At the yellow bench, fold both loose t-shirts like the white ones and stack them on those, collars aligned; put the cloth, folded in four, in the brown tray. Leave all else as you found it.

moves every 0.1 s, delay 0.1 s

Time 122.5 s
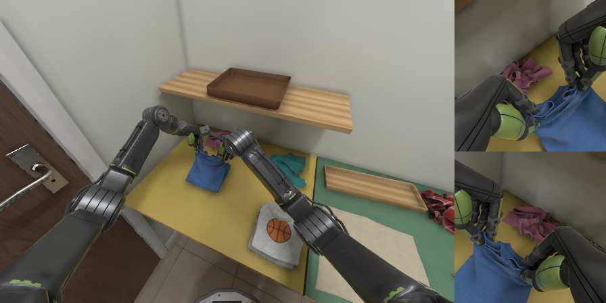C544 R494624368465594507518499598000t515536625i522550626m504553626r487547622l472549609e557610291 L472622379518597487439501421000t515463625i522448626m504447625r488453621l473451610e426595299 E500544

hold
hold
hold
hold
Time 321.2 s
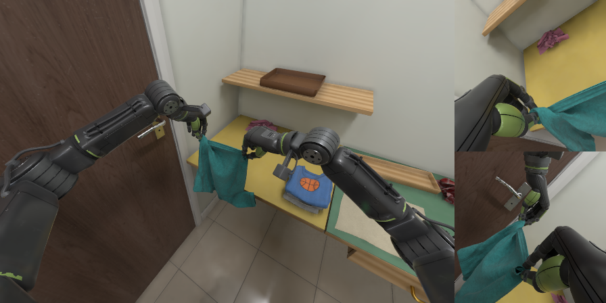C541 R516594349472589537432455557000t513537625i517551626m506545563r490543556l478542551e601596278 L476593374503600507464507407000t518454623i521439625m503451626r487450622l472449610e407569303 E504541

R503539502503499503500 L499539498
R503540502502499502500 L499539497501500500500
R502540502502499502500e502512485 L498539497
R502539502503500503500e502510486 L498539498
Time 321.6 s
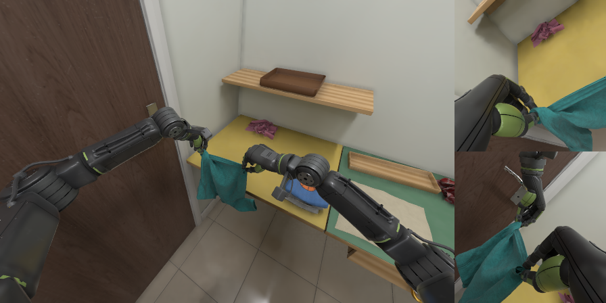C541 R517611350467586539433450554000t513537625i517551626m506545563r490543556l478542551e602604270 L476610373503600507464508407000t518454623i521439625m503451626r487450622l472449610e405577301 E504541

R503539502503500503500e501510488 L499539498
R503540502503499503500e500508490 L499539497
R502537502503499502500 L499537498501500500500
R502522501 L499522499
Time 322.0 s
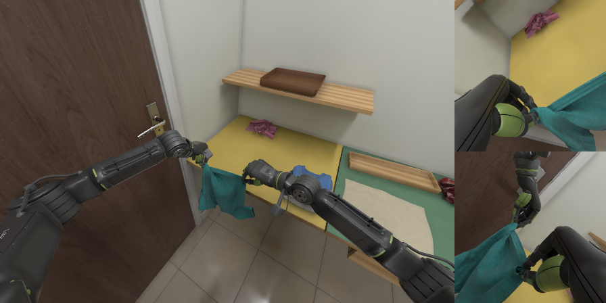C541 R518628352463583542435444551000t513537625i517551626m506545563r490543556l478542551e603608265 L476627372503600507464508407000t518454623i521439625m503451626r487450622l472449610e405584298 E504541

R501509499 L499508498
R501501499500500500500
R500500499 L499500499
hold
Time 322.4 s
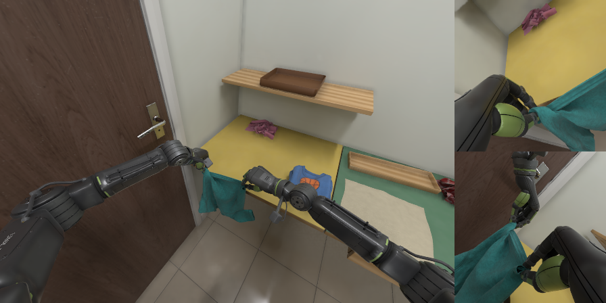C541 R518634352462582543435443550000t513537625i517551626m506545563r490543556l478542551e603608264 L476633372504600508464509407000t518454623i521439625m503451626r487450622l472449610e406587297 E504541

hold
B502499500
B508495500
B517490500
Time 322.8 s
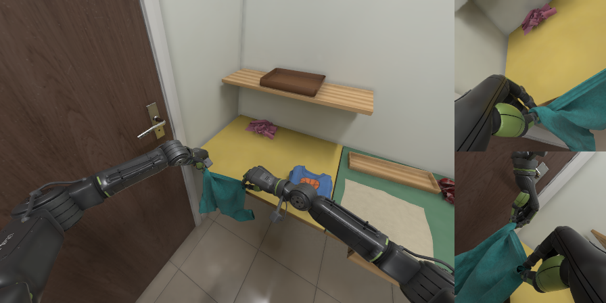C541 R518634352462582543435443550000t513537625i517551626m506545563r490543556l478542551e603608264 L476633372504600508464509407000t518454623i521439625m503451626r487450622l472449610e406587297 E504541

B526485500
B534480500
B542475500
B548471501
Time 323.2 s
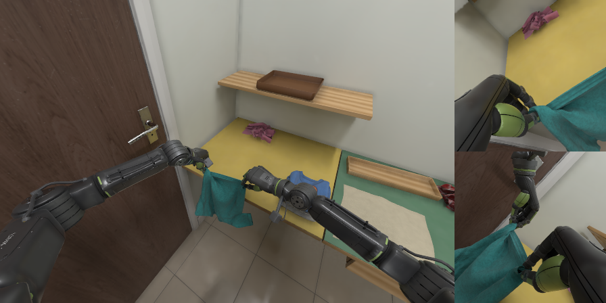C541 R518634353462582543435443550000t513537625i517551626m506545563r490543556l478542551e603608265 L476633373504600508464509407000t518454623i521439625m503451626r487450622l472449610e407587298 E504541

B551469501
B554468500
B556467500
B555468500
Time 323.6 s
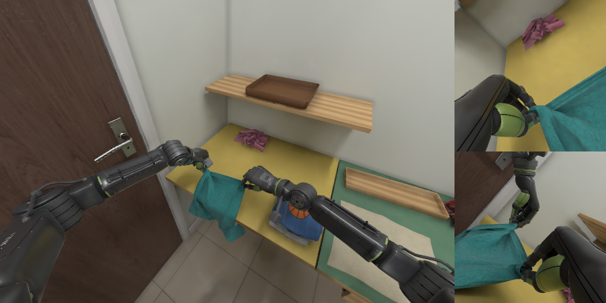C541 R518634353462582543435443550000t513537625i517551626m506545563r490543556l478542551e603608264 L476633373504600508464509407000t518454623i521439625m503451626r487450622l472449610e406587297 E504541

B552469500
B549471500
B544474501
B537478501
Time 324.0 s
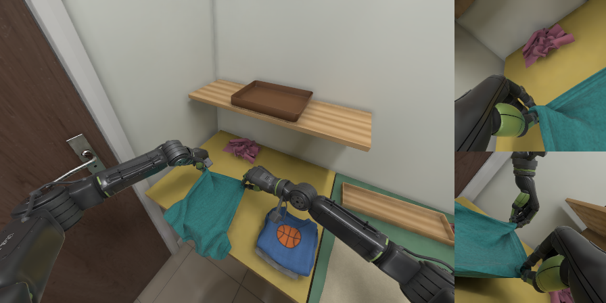C542 R518634352461582543435443550000t513537625i517551626m506545563r490543556l478542551e602608263 L476633372503600508464509407000t518454623i521439625m503451626r487450622l472449610e405587296 E504541

B529482500
B521487500
B512493500
hold
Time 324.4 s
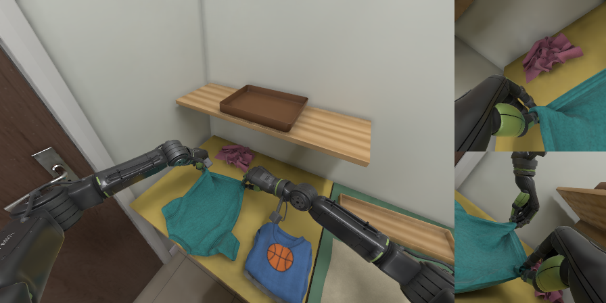C542 R518635351461582543435443550000t513537625i517551626m506545563r490543556l478542551e602608263 L475633372503600508464509407000t518454623i521439625m503451626r487450622l472449610e404587295 E504541

hold
R498498498 L499498498 B500500500
E503504
L501501502 E516523
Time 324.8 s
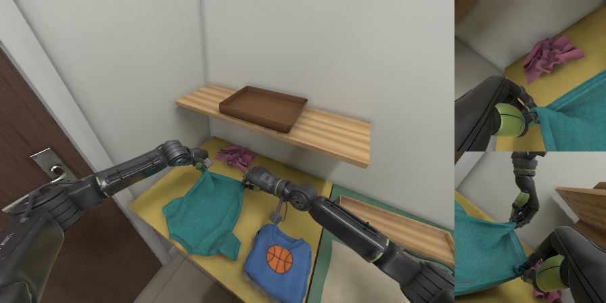C541 R518634352462582543435443550000t513537625i517551626m506545563r490543556l478542551e603608264 L476632372504600509464509407000t518454623i521439625m503451626r487450622l472449610e406587297 E504541

E533545
E542558
E536549
hold
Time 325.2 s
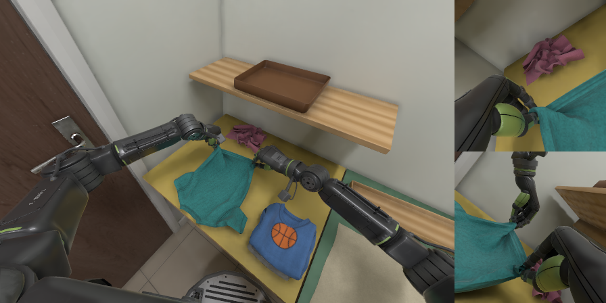C550 R531631351466582547441443557000t513537625i517551626m506545563r490543556l478542551e606605254 L492629375504600508454509412000t518454623i521439625m503451626r487450622l472449610e414583308 E510549

hold
hold
hold
hold
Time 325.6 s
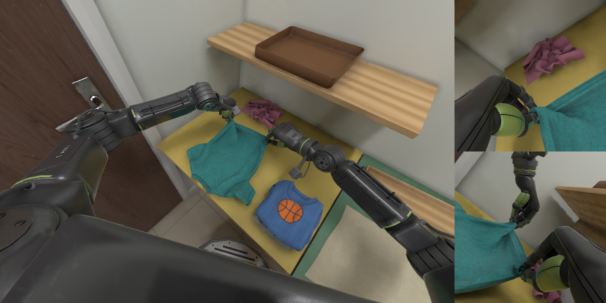C556 R540629350470582549445443561000t513537625i517551626m506545563r490543556l478542551e608603247 L503627377505600507448509415000t518454623i521439625m503451626r487450622l472449610e420581315 E514555

hold
R501501500500500500500 L500501500
R503505503500499500500 L502506503499501500500
R506510507499498501500 L504511506499503501500
R509513509499498501500 L505513508499503501500
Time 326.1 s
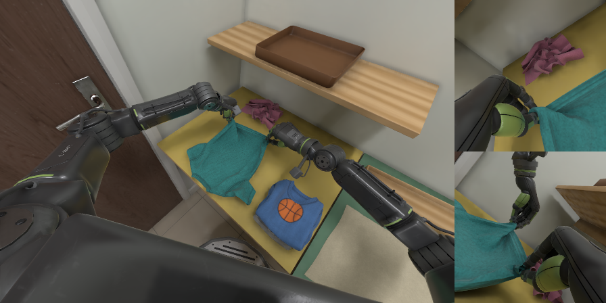C556 R541630351469582549445443561000t513537625i517551626m506545563r490543556l478542551e608602248 L504629378505600506446508416000t518454623i521439625m503451626r487450622l472449610e421582316 E514555

R510513509499498500500 L505513508499503501500
R509512509499498500500 L505513507499503501500
R508512508499498501500 L505512507499503501500
R507512506499498501500 L503511506499503501500
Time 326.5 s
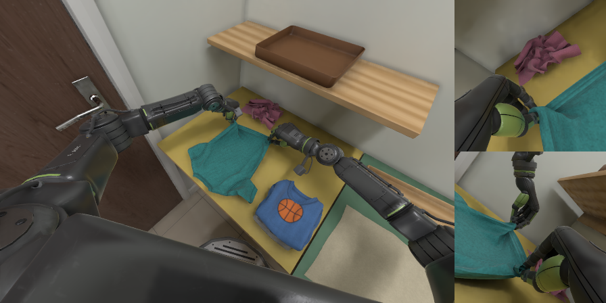C556 R545636355466582546444443560000t513537625i517551626m506545563r490543556l478542551e608599252 L506635381504600504442506418000t518454623i521439625m503451626r487450622l472449610e426583317 E514555

R506512505499498501500 L503510504499503501500
R505512504499498501500 L502510504499502502500
R504511504499497502500 L502510504498502502500
R505511504498497502500 L501510504498502502500
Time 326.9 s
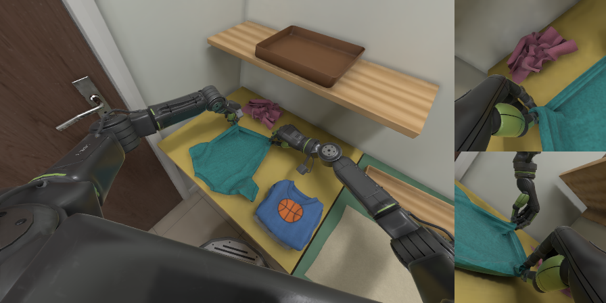C556 R547641357463582544444443559000t513537625i517551626m506545563r490543556l478542551e603604253 L508640384502600502439502421000t518454623i521439625m503451626r487450622l472449610e431584318 E514555

R504510504 L501509503499502501500
R502506502500499500500 L500505501
L499502500
hold
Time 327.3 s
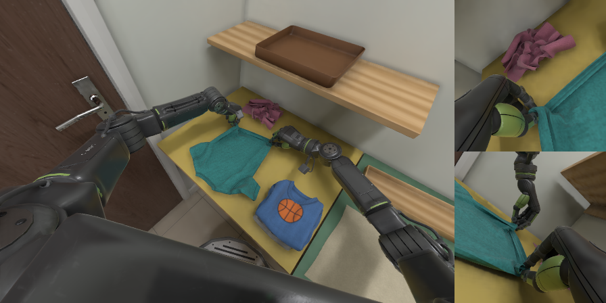C556 R549645359460582542443442559000t513537625i517551626m506545563r490543556l478542551e599607254 L509643385501600500437501422000t518454623i521439625m503451626r487450622l472449610e434585318 E514555

hold
L499502500
L498505501500501501500
L498504501
hold
